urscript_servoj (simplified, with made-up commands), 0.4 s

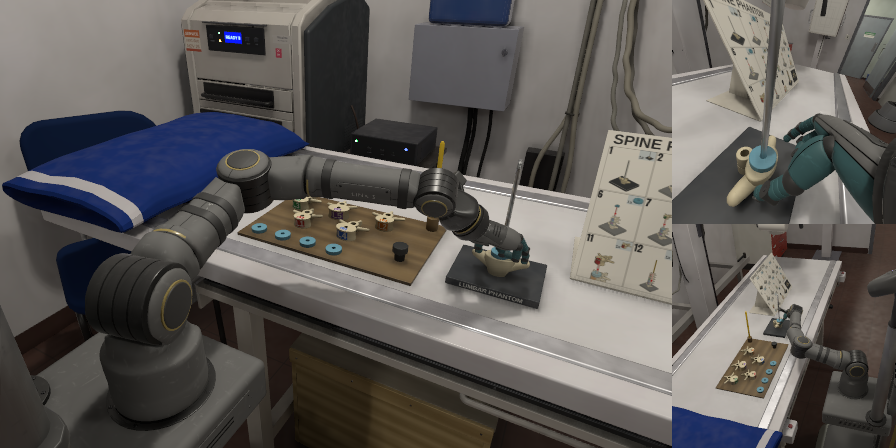R joints -12 75 -88 89 100 45 15, 536 -381 74, 57 0 -82, 0 -100 0, 47, tips 13 -1 104, 13 80 105, 5 37 62. Torso joints 405. Base. Camera -239 -436 515, 78 41 -47, 47 -88 1
servoj([-0.2120, 1.3099, -1.5382, 1.5536, 1.7470, 0.7830, 0.2565])
rq_move(106)
set_thumb([0.013, -0.001, 0.104])
set_index([0.013, 0.080, 0.105])
set_middle([0.005, 0.037, 0.062])
set_torso([0.405])
set_base([0.000, 0.000, 0.0000])

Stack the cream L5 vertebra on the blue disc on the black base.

servoj([-0.3846, 1.2672, -1.5872, 1.7775, 1.7795, 0.7982, 0.1536])
rq_move(107)
set_middle([0.005, 0.036, 0.062])
set_torso([0.406])
set_base([0.000, 0.000, -0.0002])
